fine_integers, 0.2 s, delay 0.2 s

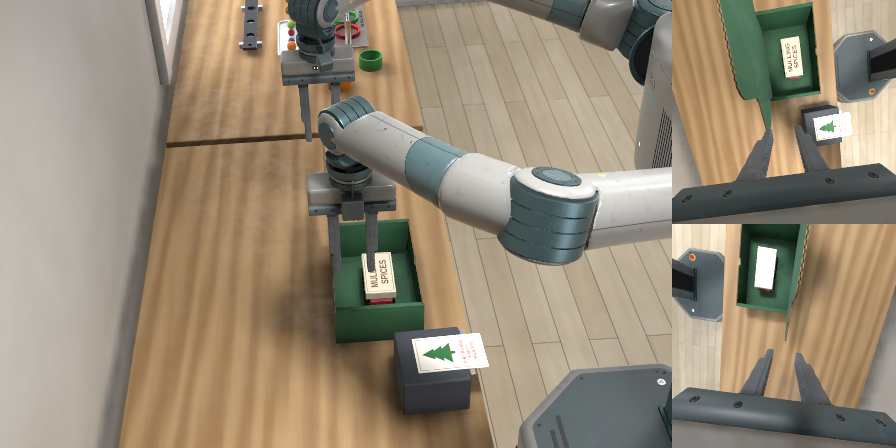R 688 -200 237, 0 0 -100, 100 0 0, 40. L 652 173 235, 0 -2 -100, -100 0 0, 41. Base. Camera 691 1302 1227, -1 -78 -63, -100 5 -5
68759,-19981,23710,-22236,-22168,30,3971,65209,17268,23540,22108,-22162,248,4066,0,0,0

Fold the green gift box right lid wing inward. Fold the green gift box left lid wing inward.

68812,-19950,23667,-22237,-22170,46,3971,68534,19848,23676,22190,-22223,89,4066,-14,18,-2
